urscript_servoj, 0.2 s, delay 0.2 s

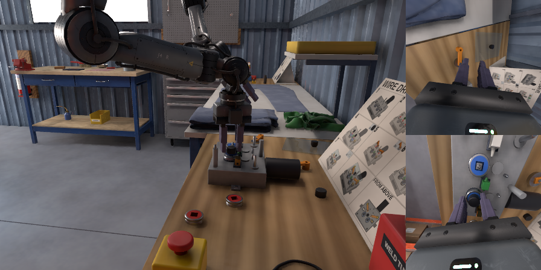R joints -12 6 -46 95 33 -81 86, 252 -34 83, 0 0 -100, 95 31 0, 33. L joints -2 62 -72 118 36 -45 -57, 305 272 157, 62 0 -79, 74 -35 58, 24. Torso joints 714. Base. Camera 291 -775 359, -15 94 -31, 99 16 0
servoj([-0.2087, 0.0990, -0.8112, 1.6583, 0.5795, -1.4179, 1.4965]) # right
rq_move(166) # right
servoj([-0.0402, 1.0761, -1.2576, 2.0584, 0.6214, -0.7879, -0.9919]) # left
rq_move(190) # left
set_torso([0.714])
set_base([0.000, 0.000, 0.0000])

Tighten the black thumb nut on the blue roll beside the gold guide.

servoj([-0.2001, 0.1487, -0.7611, 1.6853, 0.1570, -1.4365, 1.0121]) # right
set_base([0.000, 0.000, -0.0002])
